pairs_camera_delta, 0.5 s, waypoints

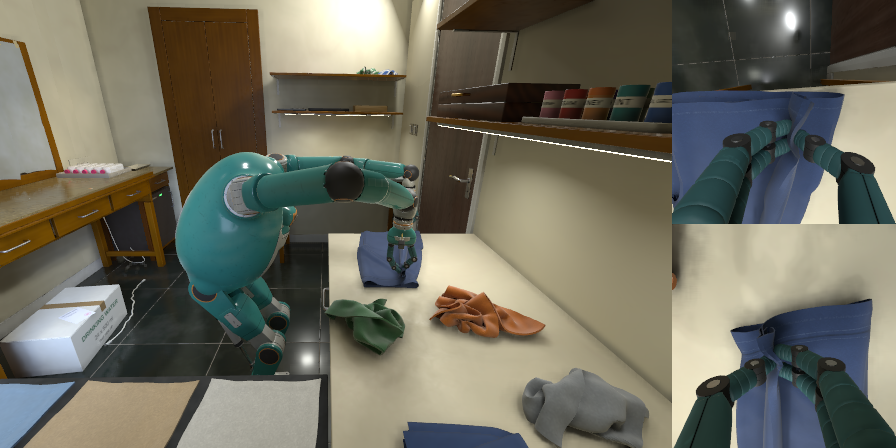R 206 145 1009, -2 93 35, -99 -8 14, 0, tips 0 -16 144, 12 -3 144, -12 -2 145. L 308 4 1368, -3 93 36, 100 6 -8, 0, tips 0 17 143, 12 2 145, -12 2 145. Base. Camera 1347, 1 -93 -36

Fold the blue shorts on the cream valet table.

R: position x=+3 y=+10 z=+9 rotation rx=+0.0 ry=-0.1 rz=-0.1 thumb thumb_x=+0 thumb_y=+24 thumb_z=-13 index index_x=+0 index_y=-16 index_z=-10 middle middle_x=+0 middle_y=-19 middle_z=-11 | L: position x=+7 y=+15 z=+14 thumb thumb_x=+0 thumb_y=-23 thumb_z=-11 index index_x=+0 index_y=+18 index_z=-10 middle middle_x=+0 middle_y=+18 middle_z=-11
